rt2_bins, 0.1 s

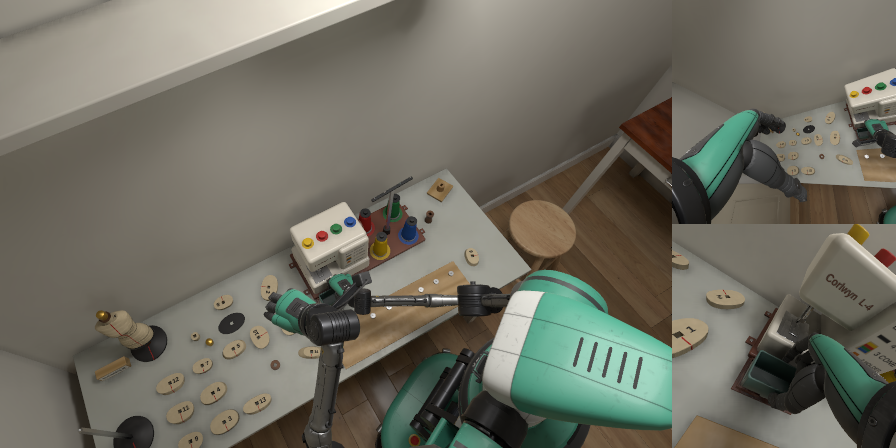R 580 -16 61, 13 9 -99, 90 -43 8, 35, tips 14 11 125, 16 76 125, 6 45 63, -11 43 56, -22 42 51. L 462 206 618, 0 0 -100, -100 0 0, 96, tips 15 12 123, 21 -106 124, 4 -106 125, -13 -107 122, -28 -104 102. Base. Camera 218 357 1507, 32 -36 -88, -79 -61 -4

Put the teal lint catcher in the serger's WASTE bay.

0 128 128 130 128 128 128 153 128 128 128 128 129 128 128 128 128 128 128 128 128 128 128 128 128 128 128 128 128 0 128 128 128 128 128 128 128 128 128 128 128 128 128 128 128 128 128 128
